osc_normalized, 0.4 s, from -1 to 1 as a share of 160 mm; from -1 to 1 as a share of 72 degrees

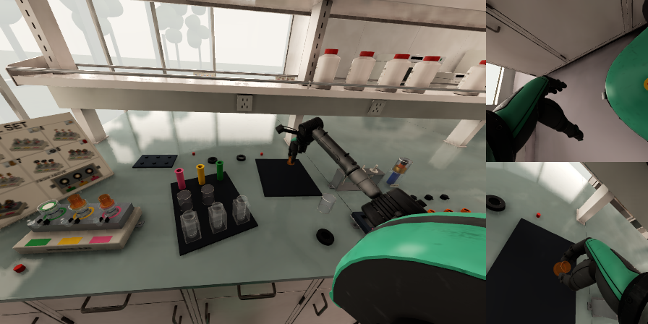R 535 -598 959, 0 -1 -100, 74 -67 1, 19, tips 15 29 124, 24 64 125, 6 62 125, -10 41 57, -22 41 52. L 131 312 419, -13 16 -98, -99 7 14, 96, tips 15 12 123, 21 -106 124, 4 -106 125, -13 -107 122, -28 -104 102. Base. Head -32 28. Camera 121 -48 1343, 70 -47 -54, -53 -85 5

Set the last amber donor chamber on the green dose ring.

[0.033, 0.061, 0.070, -0.005, -0.001, 0.029, 0.92, -0.001, -0.026, 0.010, 0.001, 0.004, 0.003, 0.001, 0.005, 0.006, 0.002, 0.013, -0.007, -0.002, 0.006, -0.005, 0.000, 0.000, 0.000, 0.000, 0.000, 0.000, -1.00, 0.000, 0.000, 0.000, 0.000, 0.000, 0.000, 0.000, 0.000, 0.000, 0.000, 0.000, 0.000, 0.000, 0.000, 0.000, 0.000, 0.000, 0.000, 0.000, 0.000]
